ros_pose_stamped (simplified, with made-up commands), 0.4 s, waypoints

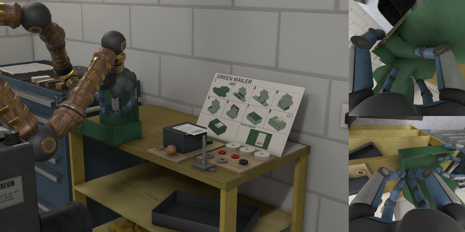R 703 -122 142, 26 33 -91, 62 66 42, 16, tips 0 -18 178, 17 0 177, 0 17 178, -17 0 177. L 758 110 49, 11 -74 -66, -11 65 -75, 73, tips 0 43 179, 92 10 180, 0 -50 179, -56 -17 181. Base. Camera -244 -1490 573, 64 72 -27, 74 -67 0
right_pose: {position: {x: 0.7034, y: -0.1222, z: 0.1420}, orientation: {x: 0.353, y: 0.910, z: 0.207, w: 0.064}}
right_gripper: {position: 0.0159}
right_thumb: {thumb_x: 0.0000, thumb_y: -0.0182, thumb_z: 0.1781}
right_index: {index_x: 0.0171, index_y: 0.0001, index_z: 0.1775}
right_middle: {middle_x: -0.0004, middle_y: 0.0173, middle_z: 0.1776}
right_ring: {ring_x: -0.0170, ring_y: 0.0001, ring_z: 0.1775}
left_pose: {position: {x: 0.7577, y: 0.1104, z: 0.0487}, orientation: {x: -0.072, y: 0.909, z: -0.410, w: 0.030}}
left_gripper: {position: 0.0735}
left_thumb: {thumb_x: 0.0000, thumb_y: 0.0428, thumb_z: 0.1785}
left_index: {index_x: 0.0925, index_y: 0.0101, index_z: 0.1800}
left_middle: {middle_x: -0.0004, middle_y: -0.0503, middle_z: 0.1786}
left_ring: {ring_x: -0.0564, ring_y: -0.0172, ring_z: 0.1806}
base: {forward: 0.0000, left: 0.0000, turn_left: 0.000}

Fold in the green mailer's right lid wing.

right_pose: {position: {x: 0.7194, y: -0.0629, z: 0.1152}, orientation: {x: 0.317, y: 0.924, z: 0.212, w: 0.041}}
right_gripper: {position: 0.0190}
right_thumb: {thumb_x: 0.0000, thumb_y: -0.0194, thumb_z: 0.1787}
right_index: {index_x: 0.0197, index_y: 0.0000, index_z: 0.1786}
right_middle: {middle_x: -0.0004, middle_y: 0.0196, middle_z: 0.1787}
right_ring: {ring_x: -0.0193, ring_y: 0.0004, ring_z: 0.1787}
left_pose: {position: {x: 0.7576, y: 0.1109, z: 0.0465}, orientation: {x: -0.073, y: 0.909, z: -0.409, w: 0.031}}
left_gripper: {position: 0.0811}
left_thumb: {thumb_x: 0.0000, thumb_y: 0.0506, thumb_z: 0.1805}
left_index: {index_x: 0.0835, index_y: 0.0092, index_z: 0.1816}
left_middle: {middle_x: -0.0004, middle_y: -0.0502, middle_z: 0.1787}
left_ring: {ring_x: -0.0509, ring_y: -0.0167, ring_z: 0.1797}
base: {forward: 0.0001, left: 0.0001, turn_left: 0.000}
